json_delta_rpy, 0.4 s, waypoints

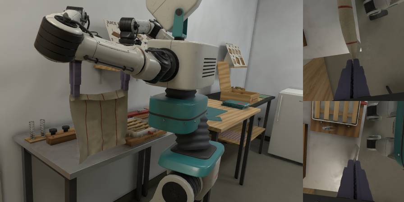R 270 78 285, 0 1 -100, -98 17 0, 2. L 314 316 283, 0 0 -100, -98 18 0, 2. Base. Camera -313 898 450, 47 -86 -21, -87 -49 7

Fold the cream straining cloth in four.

{"right": {"position": {"x": 17.2, "y": -2.8, "z": -65.5}, "rotation": {"roll": -0.1, "pitch": 0.3, "yaw": 0.0}, "grip": 0.01}, "left": {"position": {"x": 17.5, "y": -2.1, "z": -64.8}, "rotation": {"roll": 0.0, "pitch": 0.4, "yaw": -0.1}, "grip": 0.00}}
